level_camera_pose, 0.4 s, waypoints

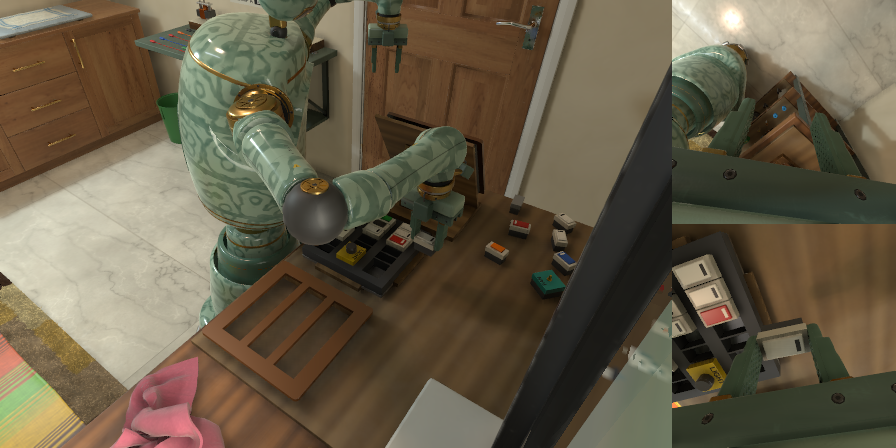R 183 613 693, 1 100 -1, 76 -1 -65, 45. L 145 498 1336, 0 100 0, 100 0 -4, 57. Base. Camera 740, -1 64 77, 100 1 0
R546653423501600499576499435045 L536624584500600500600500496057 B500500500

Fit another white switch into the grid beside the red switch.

R531659435500600501578500438035 L536625584
